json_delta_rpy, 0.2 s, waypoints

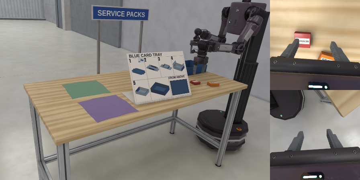R 362 -202 116, 0 0 -100, 99 -17 0, 60. L 551 380 82, 0 0 -100, -92 -40 0, 82. Base. Camera 1262 1885 533, -14 -92 -37, -99 12 7

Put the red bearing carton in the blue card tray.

{"right": {"position": {"x": 0.0, "y": -0.2, "z": -0.1}}, "left": {"position": {"x": 14.7, "y": 19.4, "z": -11.1}, "rotation": {"roll": 0.2, "pitch": -0.3, "yaw": 0.8}}}
